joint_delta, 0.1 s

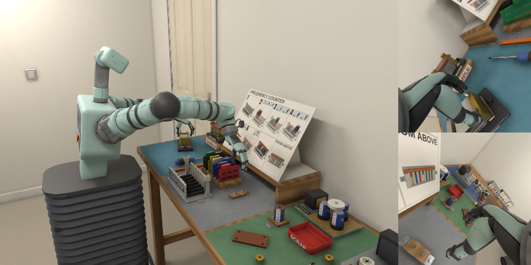R joints 128 90 -127 102 -135 110 -93, 472 -485 159, 0 1 -100, -3 -100 -1, 66, tips 13 0 105, 18 78 105, 3 78 105. L joints 66 52 -49 124 80 -104 90, 483 101 91, 1 2 -100, -95 32 -1, 55, tips 13 -4 104, 18 -71 105, 3 -71 106. Torso joints 211. Base. Camera -73 -1383 658, 37 87 -33, 91 -40 -2

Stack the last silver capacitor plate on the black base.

R460535492446492505518501t500500500i500500500m500500500 L536547531503577488496511t500505500i500493500m500493500 B500500500
